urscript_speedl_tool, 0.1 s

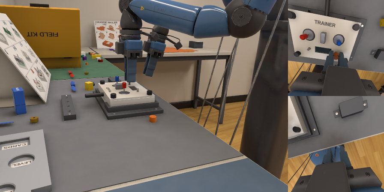R 21 180 886, -24 97 -7, -27 0 96, 25. L -41 167 729, -1 100 0, -34 0 94, 17. Base. Camera 238, 1 30 95, 100 -3 0

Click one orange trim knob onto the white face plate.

speedl(in_tool([0.000, 0.000, 0.000, 0.00, 0.00, 0.00]), a=5) # right
rq_move(188) # right
speedl(in_tool([0.000, 0.000, 0.000, 0.00, 0.00, 0.00]), a=5) # left
rq_move(255) # left
set_base([0.000, 0.000, 0.00])
